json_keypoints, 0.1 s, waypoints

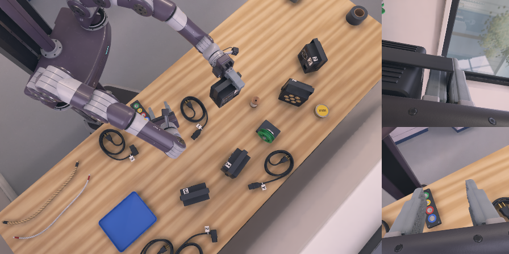R 453 -139 225, -52 70 -49, 80 60 0, 56. L 746 0 312, 78 -63 0, 0 0 100, 7. Base. Camera 670 -432 1215, -7 24 -97, 97 25 -1
{"right": {"points": [516.1, -222.6, 283.6, 422.8, -162.0, 224.8, 483.6, -116.3, 224.5]}, "left": {"points": [653.1, 75.5, 311.3, 746.1, -0.3, 324.9, 746.1, -0.4, 298.2]}, "base": [0.0, 0.0, 0.000]}

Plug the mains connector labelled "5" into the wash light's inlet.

{"right": {"points": [515.5, -223.8, 283.7, 422.2, -163.3, 224.8, 483.0, -117.5, 224.6]}, "left": {"points": [652.3, 73.8, 312.9, 745.4, -1.8, 322.8, 745.5, -1.7, 302.7]}, "base": [-24.8, -56.9, 0.028]}
